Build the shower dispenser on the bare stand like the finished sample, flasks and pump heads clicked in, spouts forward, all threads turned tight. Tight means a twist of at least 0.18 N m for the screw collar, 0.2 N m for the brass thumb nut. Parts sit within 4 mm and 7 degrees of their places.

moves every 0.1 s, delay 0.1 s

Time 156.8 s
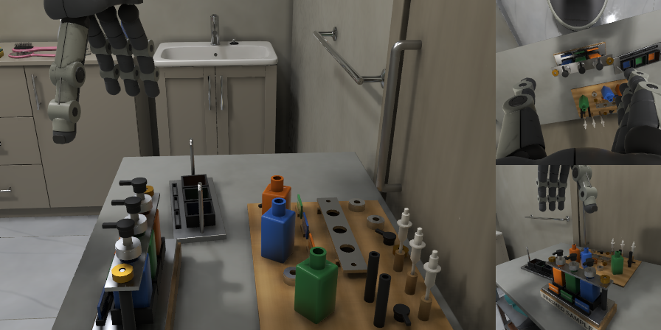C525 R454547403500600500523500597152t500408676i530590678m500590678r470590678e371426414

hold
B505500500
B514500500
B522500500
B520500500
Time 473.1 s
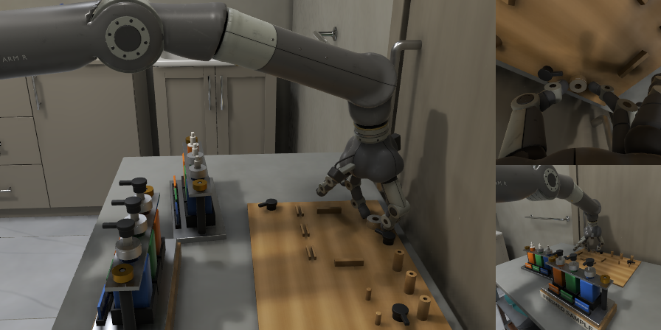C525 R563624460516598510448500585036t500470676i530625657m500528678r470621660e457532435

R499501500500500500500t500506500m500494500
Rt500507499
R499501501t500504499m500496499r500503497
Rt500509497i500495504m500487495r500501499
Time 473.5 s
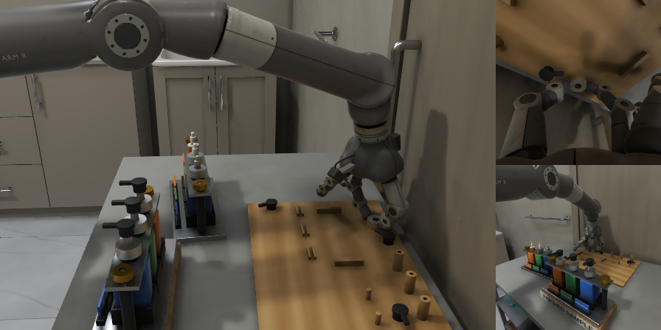C525 R563624460517598509448501585030t500472677i530625657m500525679r470621660e457531435

Rt500514494i500493506m500478491r500497503
Rt500516494i500493506m500476490r500494505
Rt500517494i500492506r500492506
R499494500i500492506r500492506
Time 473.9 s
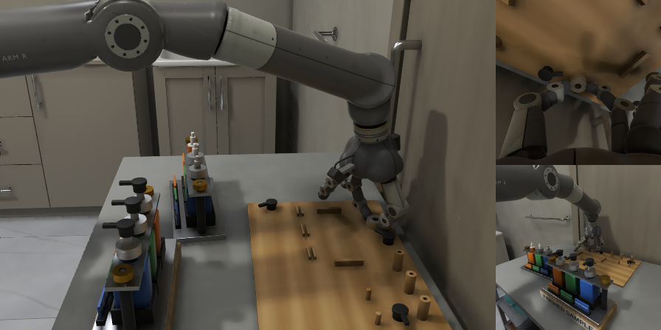C525 R563624460516598510448500585027t500473676i530618663m500524678r470617664e457531435

R497486501500499500500i500492506r500494504
R490472504500496500500i500492505r500495503
R481463507500493500500i500492505
R473458510500491500500i500492505r500495503
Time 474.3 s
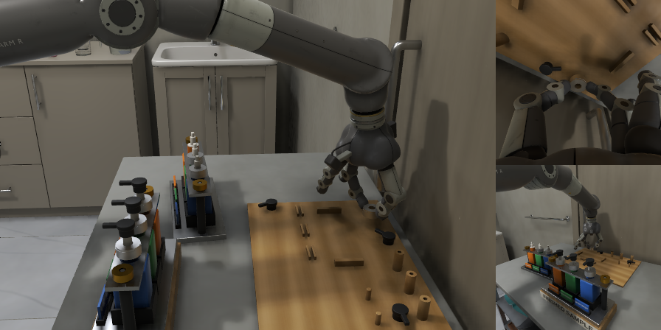C525 R560616461516598510444500583027t500474676i530608670m500524678r470608670e456523435

R464459513500488501500i500492505m500476491r500494503
R459460515500485501500
R452459518500483501500r500495502
R446458520500481501500i500499500r500495502
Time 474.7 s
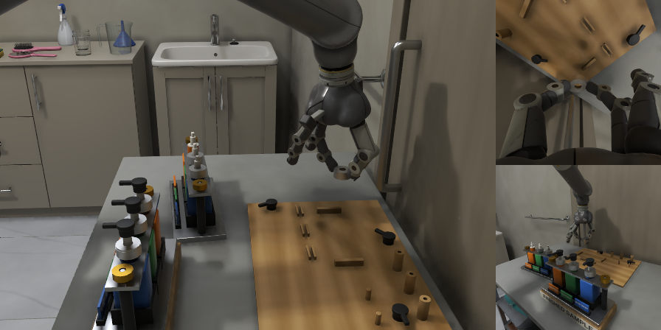C525 R543598467514598514429501571027t500474676i530600675m500524678r470602673e447497434

R443467522500480501500r500494503e465454498
R443481522500479501500
R444492522499479502500i500497501r500496502
R444498521499480501500
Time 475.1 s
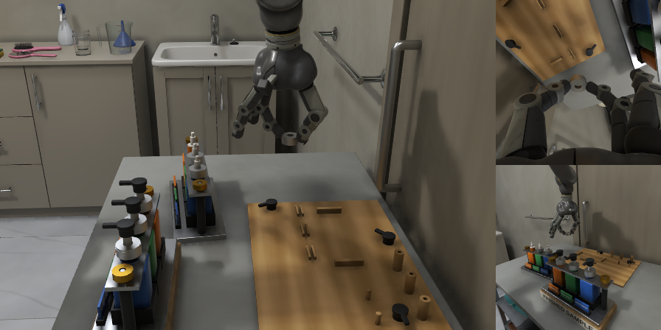C525 R518586477510598517411501546027t500474676i530599675m500524678r470596676e431475432

R443500522500479501500
R443500523500479502500i500498501
R444500522500480502500
R446500521500481501500e479485502
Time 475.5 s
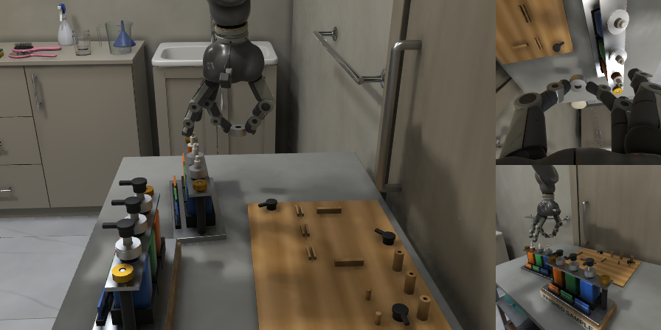C525 R493586487504598519401501516027t500474676i530596676m500524678r470594677e421466430

R452500518500483501500
R462500515500486501500
R477502509500491501500e497498496
R489503505500495501500e502501494
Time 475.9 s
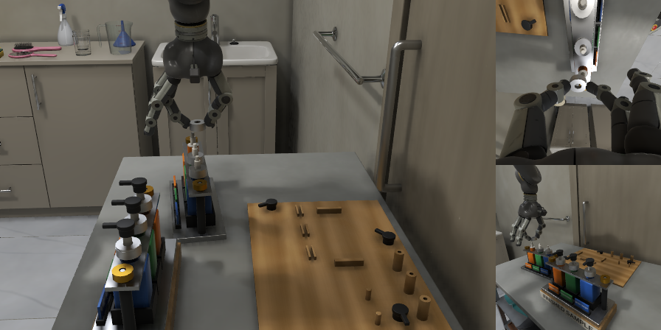C525 R474586495499598519400501492027t500474676i530595676m500524678r470594677e413460431

R496502501e503502496
R499501500e502500499
Re501500500
hold
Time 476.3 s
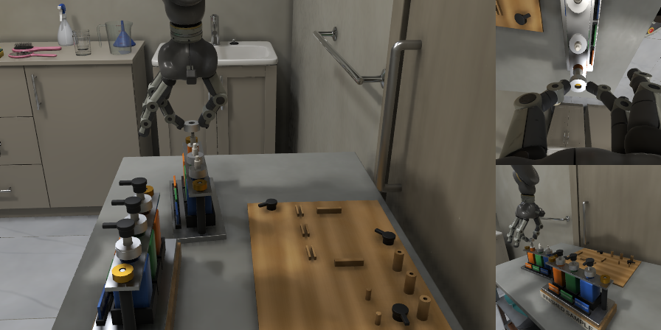C525 R472586495498598519401500489027t500474676i530595676m500524678r470594677e413460429

hold
R500500500
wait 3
R500506501
R500512501
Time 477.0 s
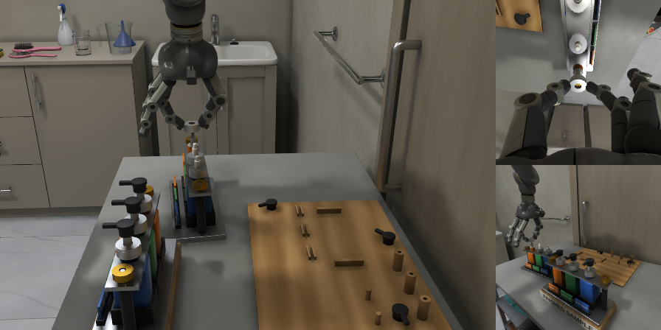C525 R472587495498598519401500490027t500474676i530595676m500524678r470594677e413461430

R500515501
R500514500
R500511499
R500509499e507504498
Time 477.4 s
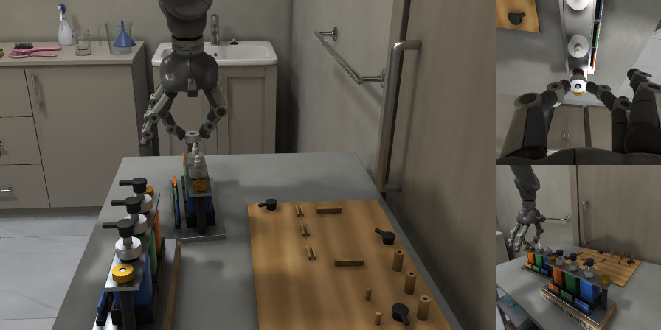C525 R472593496498598519401500490027t500474676i530595676m500524678r470594677e417463431

R500506500e507504495
R500504500e505503496
hold
hold
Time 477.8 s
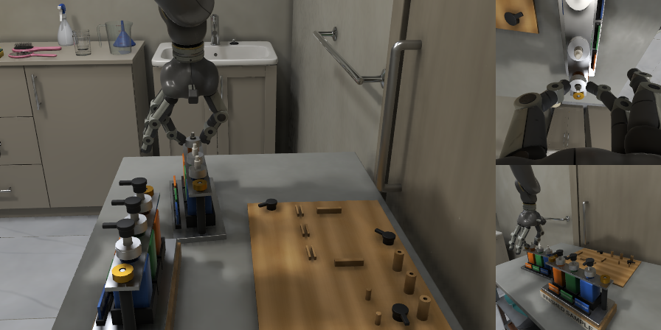C525 R472596496498598519401500489027t500474676i530595676m500524678r470594677e419465429

R499502500
R500504500500503500500
R500503500500519500500
R499503500500536500500
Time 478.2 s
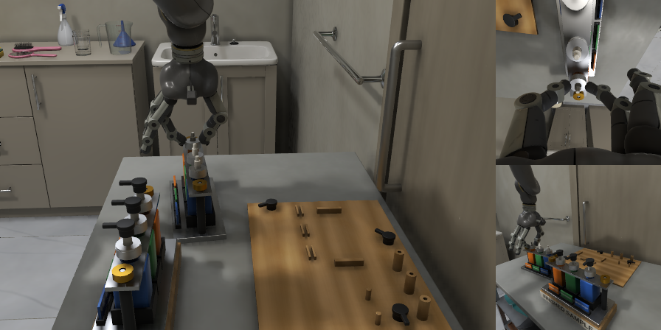C525 R472596496499598519400500495025t500474675i530595676m500523677r470594677e419465430

R499502501500543500500
R499502501500544500500
R499503501500544499500
R499503501499543499500
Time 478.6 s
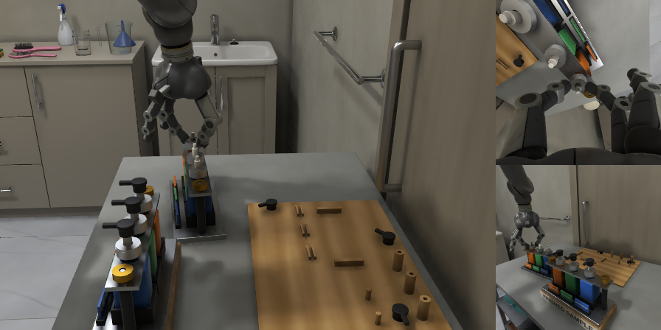C525 R472596496510598516417499556025t500474675i530595676m500522677r470594677e412461436

R499502501499543500500
R500503501500544500500e481501530
R500503501500545500500t500514495m500480492r500501499
R500502502499545500500t500513496i500501499m500481493r500502499
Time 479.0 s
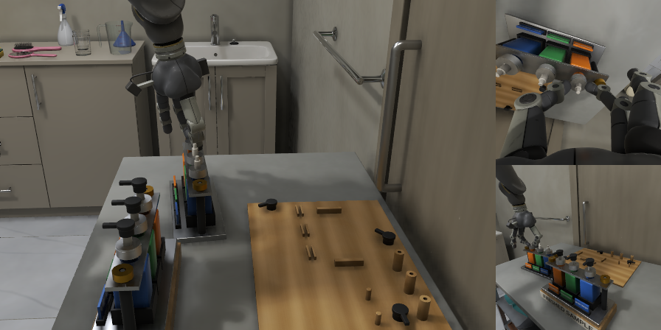C525 R472596496518598507469499595025t500474676i530595676m500522677r470594677e403460447

R500503502499547500500t500512496i500502499m500483494r500503499
R500503501499549500500t500510497i500504498m500486496r500505498
R501503501499552500500i500505497r500505498
R501503501500555500500t500509497i500505497m500487496r500505497
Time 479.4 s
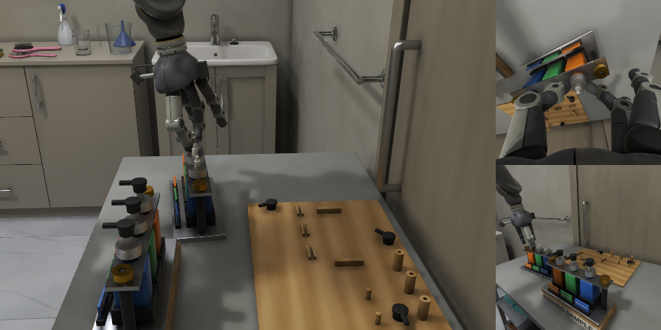C525 R472596496517598493540500592025t500474676i530597675m500522677r470598675e398463459

R501502501500556500500i500505497r500504497e495518530
R501503501499556500500
R501503501499556500500i500504499r500503498
R501502500500556500500
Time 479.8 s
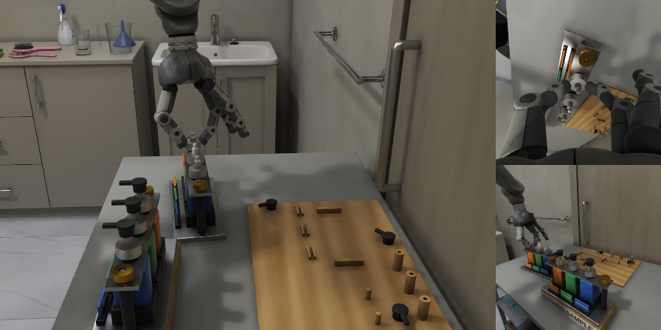C525 R472596496506598482595500530026t500474676i530603672m500522677r470603672e396470472

R501503500500556500500
R501503500500556500500
R501502500500556500500i500501499m500488496r500501500e506516513
R501503499500556500500t500508498m500489497
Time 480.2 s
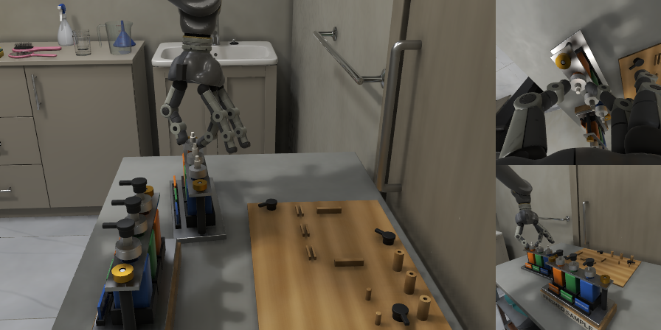C525 R473597496491598483585499448025t500474676i530605672m500522677r470604671e399477478

R501503500501541500500r500501499
R500502500501519501500t500507498i500502499m500491498r500502499
Rt500505499i500503498m500494499r500504498
R500503501500500500500i500504497r500506497
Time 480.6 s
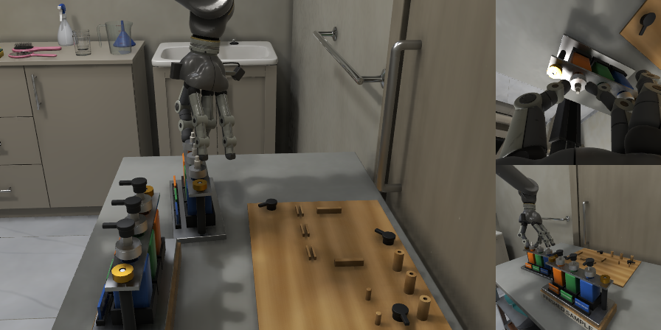C525 R473597496484598490551500414026t500474676i530607670m500523677r470606670e400481481

R500502500i500505497r500505497
R500502500i500504497
Rt500502499i500501500m500497499r500500499
Rt500500499i500496502m500501500r500498502
Rt500498500m500502500
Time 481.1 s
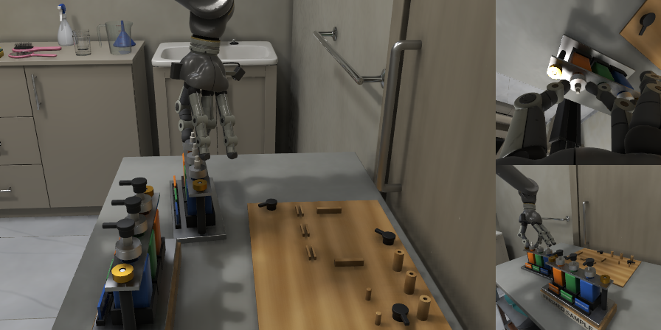C525 R473597496484598490551500414027t500473676i530612667m500523678r470612667e400481481

Rt500497500m500503500
Rt500496500m500503500r500499500
Rr500502498
hold
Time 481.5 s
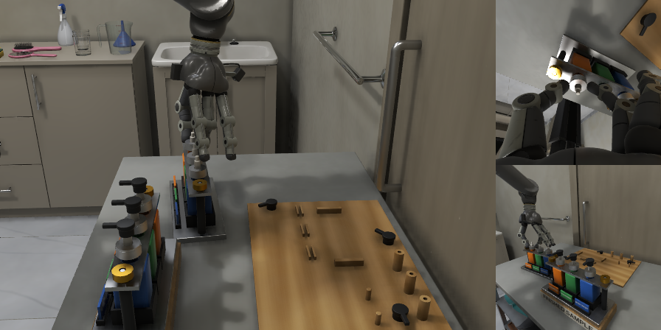C525 R473597496484598490551500414033t500470676i530608669m500527678r470610669e400481481

Ri500508495m500501500r500506496
R500499500i500511493m500501500r500513490
R500498500i500512491r500515489
R499494500502500494500i500509493r500510492
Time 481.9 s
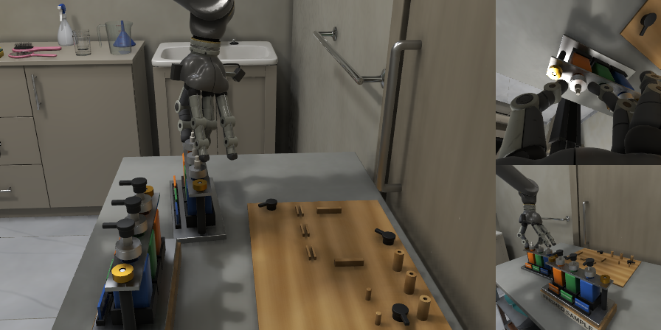C525 R473597496484598490551500414036t500468676i530614665m500528678r470611668e400481481

R498489499506500484500i500506495r500505496
R497489499507485484500i500504496r500505495
R498494499504463492500e490479481
R501500500501449498500r500503497e505486481
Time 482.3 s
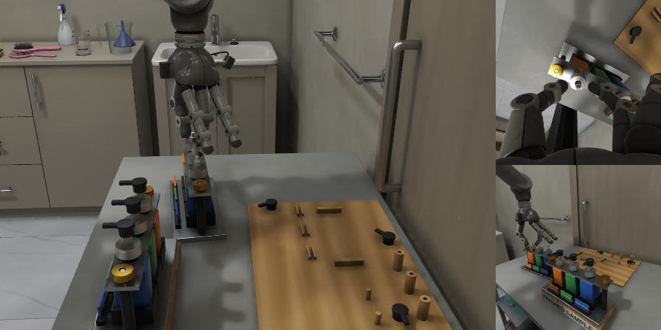C525 R472594496501600496559497419037t500468676i530623658m500528678r470622660e391472477

R501501500500445500500r500505496
R499499500500445500500
R500499499500446500500i500501500
R501500500500445500500r500501499
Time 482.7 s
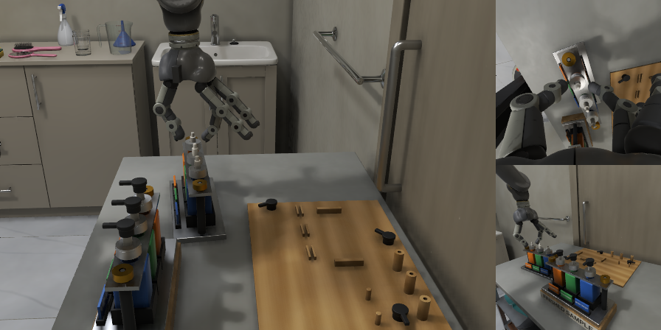C525 R472593496504600500599496487037t500468676i530624657m500528678r470623658e395466467

R500500500500445501500e512496484
R499499500500447500500
R499500500500447500500
R500500499500448500500
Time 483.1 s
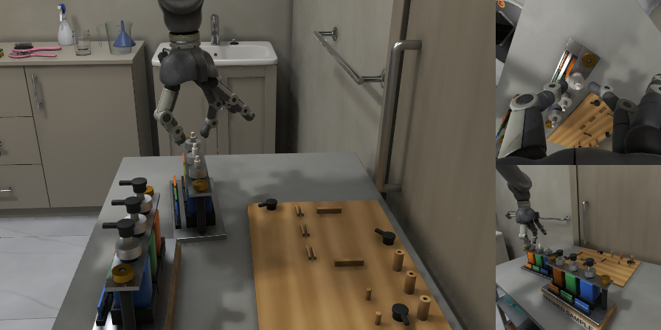C525 R472593496503600502575496566037t500468676i530625657m500528678r470625657e400464459

R501500499500448500500
R500500500500448500500
R500500500500448500500
R500500500500449500500e510502491
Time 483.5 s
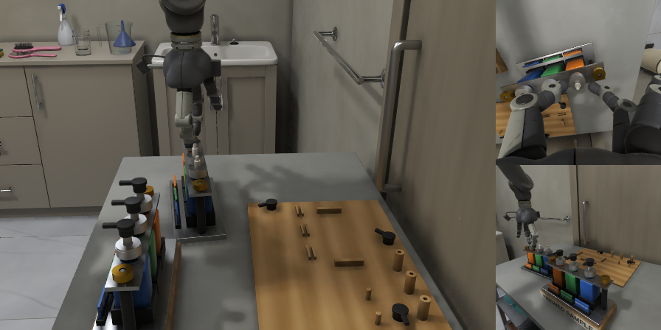C525 R472594496501600504504496600037t500468676i530625657m500528678r470624657e406463452

R500500500499448500500
R500500500499454500500
R500500499500475500500
hold
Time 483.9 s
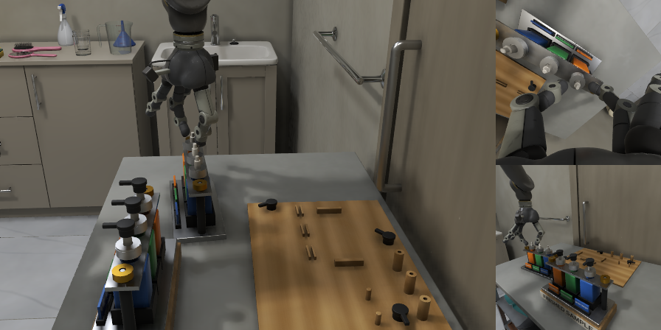C525 R472594496498600502434497575037t500468676i530625657m500528678r470624657e410464448

hold
hold
R500505500t500505500m500496500
R500509500500504500500
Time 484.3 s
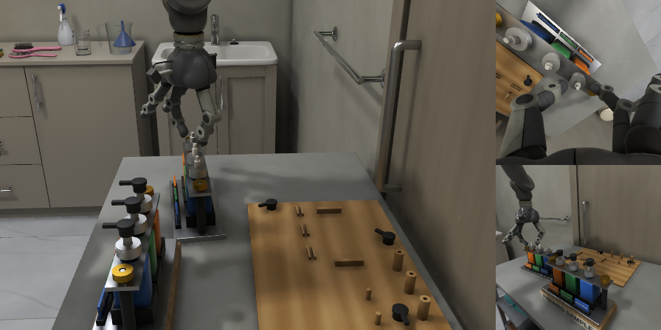C525 R472594496498600502430497571037t500468676i530625657m500528678r470624657e411464447

R500507500500523501500m500496500
R500502500500543500500t500501500m500500501
R499500500500553500500t500504499i500499501m500494498r500498501e487498514
R499500500500554500500i500496503r500496504
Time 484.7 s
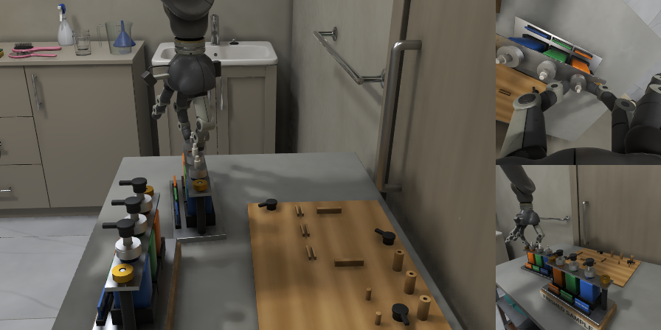C525 R473596496499600503458497591029t500472676i530625657m500525678r470624657e410465450

R500500501500554500500t500505499i500495504m500492498r500494505
R500500500500554500500t500506499i500495504r500493506
R500500500500554499500i500493505
R500501500500554499500i500493505r500495503e485503518
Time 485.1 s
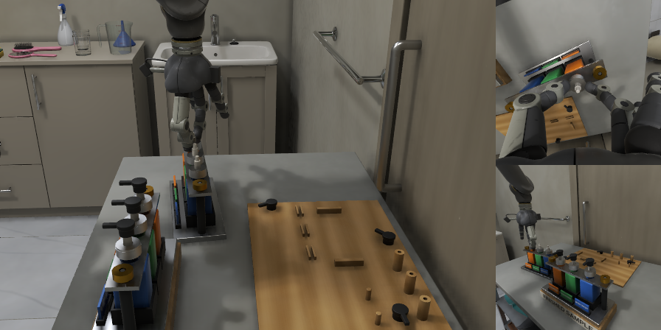C525 R472596496501600503539497592026t500473676i530620661m500522677r470619662e405465456

R500501500500554500500t500506498i500494505m500494498r500497502
R500501500500554500500r500497502
R500501500500554500500i500498502r500498502
R500501500500554500500i500499500e486508521
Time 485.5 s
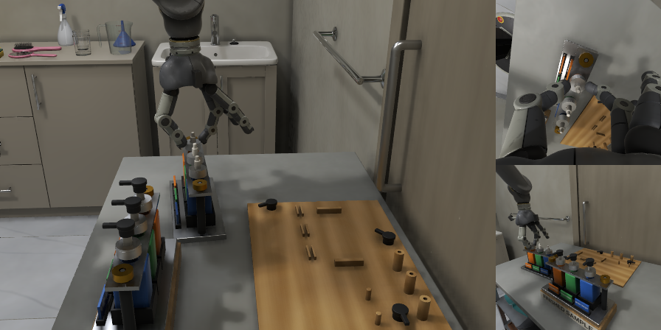C525 R472596496503600501594497533026t500474676i530614666m500522677r470614665e399466464

R500501500500554500500i500501499m500493498
R500501500500554500500
R500501500500554500500i500499500r500501499
R500501500500550499500e488513522
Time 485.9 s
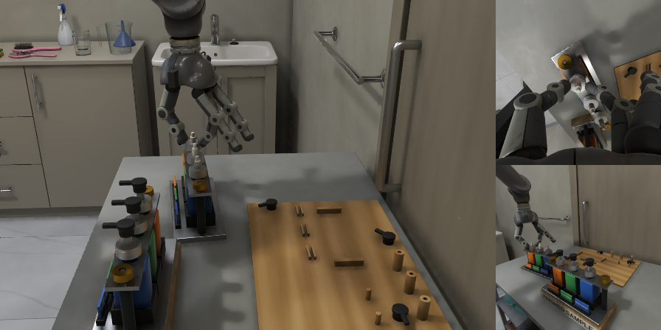C525 R472596496503600498588497452026t500474675i530613666m500523677r470612667e393470473

R500500500500531499500
R500500500500510500500r500499501
hold
Rt500504499i500502499m500494498r500499500
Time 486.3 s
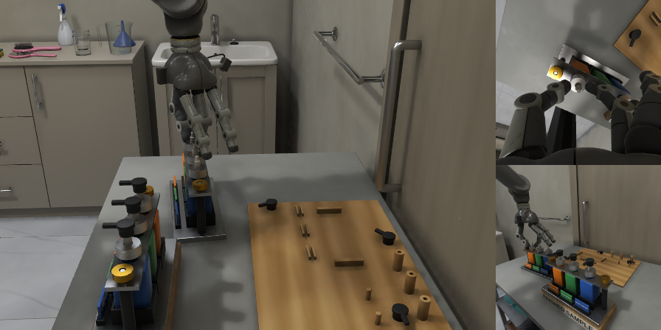C525 R472596496502600497555496416025t500474675i530611667m500523677r470613666e390473479

R500500500500498500500t500503499m500496499r500501499
R500497500500492500500t500501500i500501500m500498500r500501499
R500494500500483500500t500499500i500498501m500501500
R500496499500468500500t500499500i500498501m500501500
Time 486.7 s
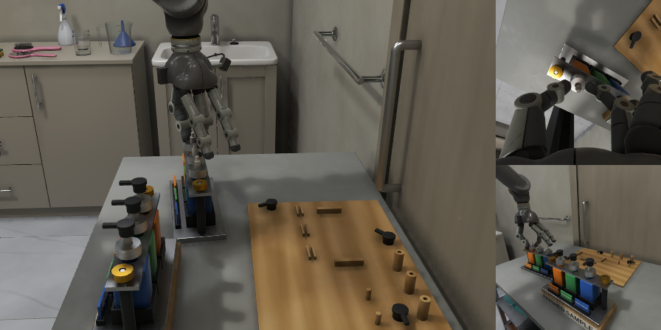C525 R472596496502600497559496420024t500475675i530613666m500522677r470613666e390473478

R500498499500455500500i500502499m500502500r500503498
R501499500500449500500i500508494m500502500r500507495
R500500500500448500500i500510493r500509493e511491482
R500500500500449500500t500499501i500508493r500508494
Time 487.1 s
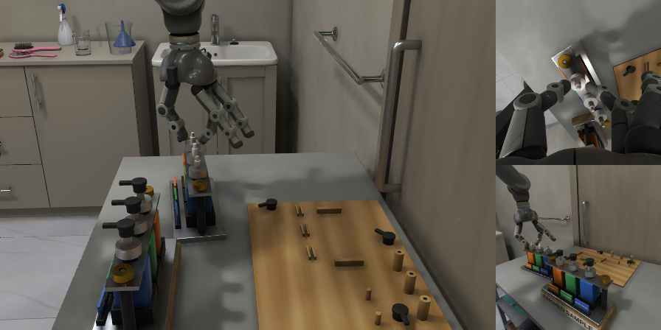C525 R473595496504600499595496469026t500474675i530615665m500523677r470616665e394468470

R500500500500449500500i500506495r500505495
R500499499500448500500r500503497
R500500499500448500500i500505496r500503497
R500500500500449500500e511498486
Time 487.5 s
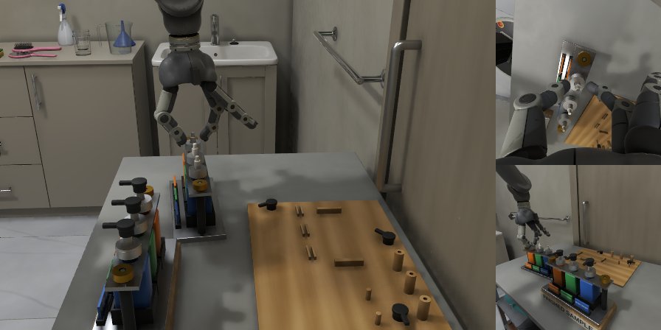C525 R473595496504600502588496547028t500473676i530620661m500525678r470621661e399465462

R500500500500449500500
R499499500500448500500i500501499
R500499500500448500500
R500500500500448500500
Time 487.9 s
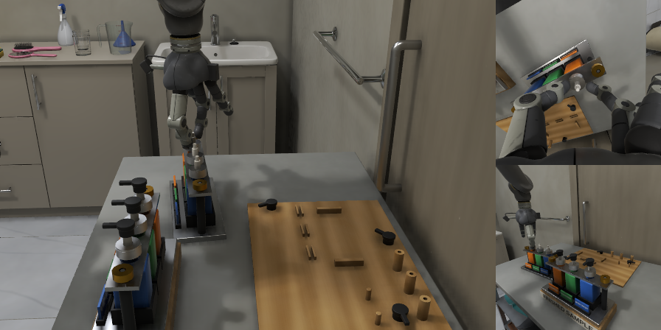C525 R472595496501600504528496596029t500473676i530625657m500525678r470622659e404464455

R500501500499448500500e511501491
R500500499499449500500
R500499500500453500500
R500500500500471500500
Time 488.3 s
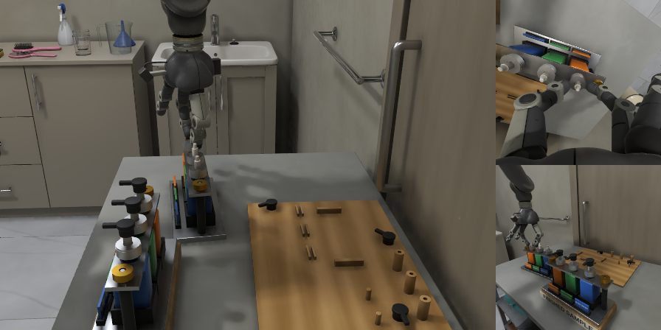C525 R472595496499600503450497587029t500473676i530625657m500525678r470622659e409464450

R500500500500490501500
hold
hold
R500504499t500502500m500498501r500502498
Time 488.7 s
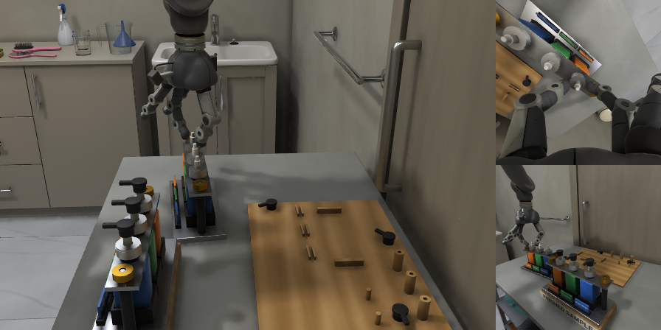C525 R472595496497600502429496570029t500473676i530625657m500525678r470622659e412464448

R500507499500504500500t500505499i500499501m500495499
R500505500500523500500t500502500i500500499m500498501
R499502500500544500500t500505498i500498501m500494498r500502498e489499512
R499501500500553500500t500501500i500501499m500499500r500505496
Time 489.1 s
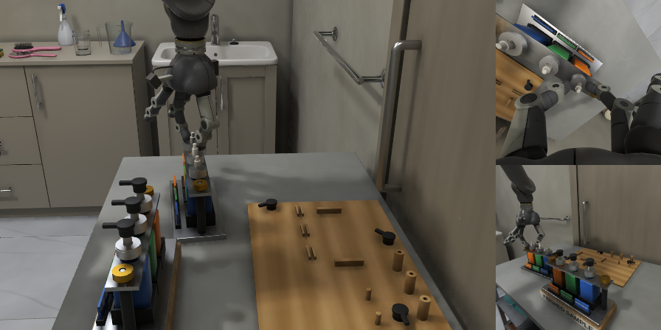C525 R473596496498600503441496580025t500475676i530624658m500523678r470621660e411465449

R499501501500555500500
R499501500500555500500r500503497
R499501500500555500500
R499501501500555500500t500502500e485502518
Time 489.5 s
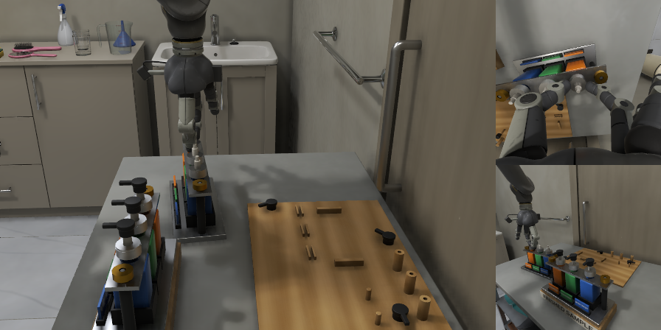C525 R473596496500600503518497598026t500474676i530625656m500523678r470625657e406465455

R500501501500554500500
R500501501500554499500t500503499
R500501501500555499500m500498500
R500501501500554500500e486507521
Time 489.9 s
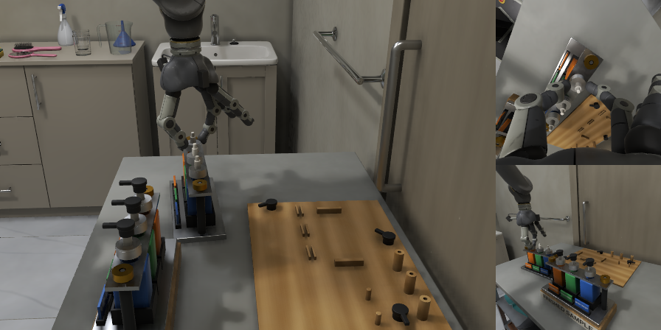C525 R472596496503600502585497552027t500474676i530625656m500523678r470624657e400466463

R500501501500554500500t500504499
R500501501500554500500
R500501500500554500500
R501501500500554499500m500497499e487513523
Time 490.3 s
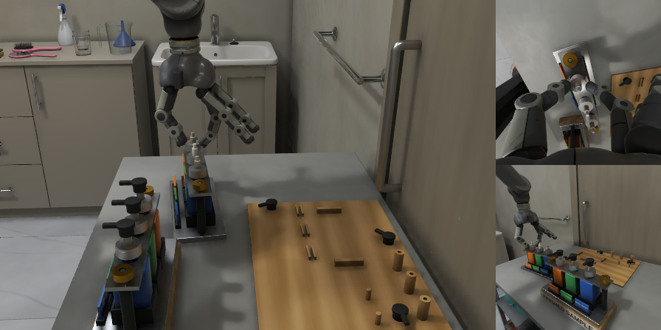C525 R472597496503600499596497471026t500475676i530625656m500524678r470624657e395469471

R501501500500551499500
R501501500500531500500
R501501500500510500500t500504499
Rm500496499
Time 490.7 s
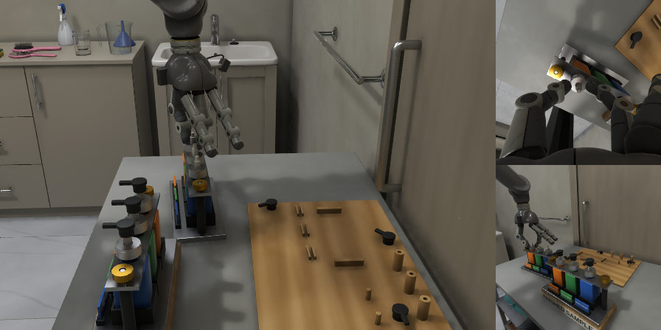C525 R472597496502600497556497417026t500475676i530625656m500524678r470624657e390474479

hold
R501500500500498500500t500501499m500498499
R501497499500492500500m500499499
R501494499500483500500t500500499
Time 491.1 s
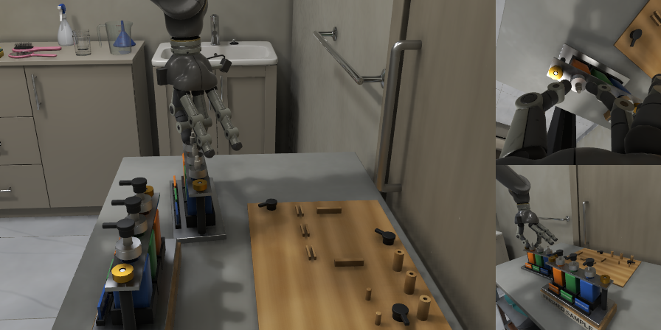C525 R472597496502600497555496417026t500475676i530625656m500524678r470624657e390474479

R500495500500467500500
R500498500500453500500t500498500m500502500
R500500500500448500500t500498501m500502501e510490481
R500500500500447500500t500498501
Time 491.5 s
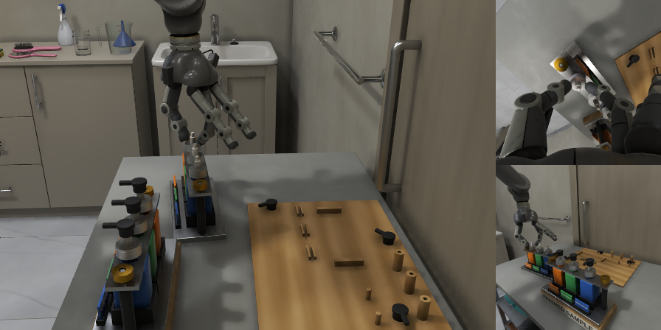C525 R472595496503600498587496452025t500475675i530625656m500523677r470624657e393469473

R500499500500447500500
R500499499500447500500
R500500499500447500500
R500500500500447500500e512496485
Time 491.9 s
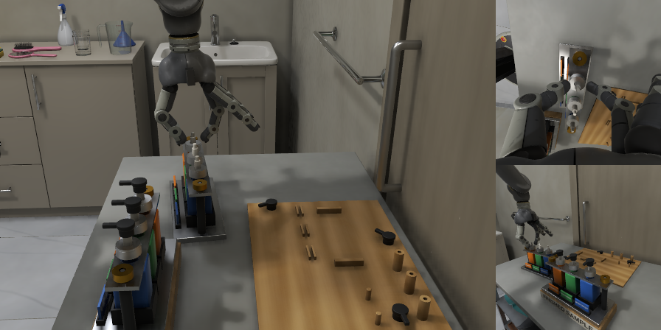C525 R473595496504600501595496531029t500473676i530625656m500525678r470625657e398466464

R500500500500447500500
R500500500500448500500
R500500499500448500500
R500499500500447500500
